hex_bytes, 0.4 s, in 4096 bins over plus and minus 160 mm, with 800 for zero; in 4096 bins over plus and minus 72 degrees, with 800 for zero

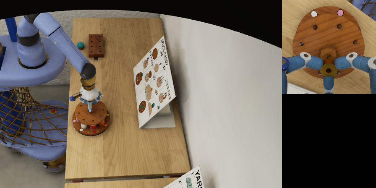R -148 1385 1026, 1 100 0, -9 0 100, 21, tips 0 -19 132, 16 9 132, -16 9 132. Base. Camera 1512, 6 78 63, 100 -7 0

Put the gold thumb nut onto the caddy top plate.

7F580387B7F97FC7FFF3B800800800800800800800800800800800800
